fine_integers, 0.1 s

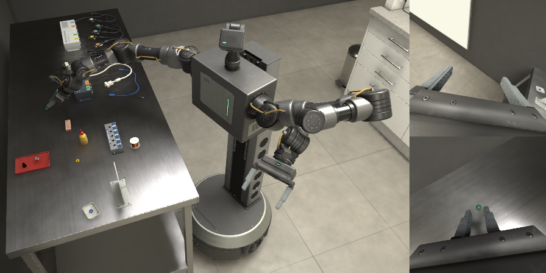R 633 -760 43, 56 -49 -67, -66 -75 0, 28. L 396 516 373, 87 21 -44, 23 -97 -2, 110. Base. Camera 962 913 1291, -46 -54 -70, -77 64 1
63322,-75989,4315,24618,-9336,10946,2760,39584,51596,37288,-25335,-2746,-15840,11000,0,0,0

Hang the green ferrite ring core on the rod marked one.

65167,-77736,2695,24615,-9316,10946,3182,39673,51595,37259,-25339,-2745,-15832,11000,1,0,0
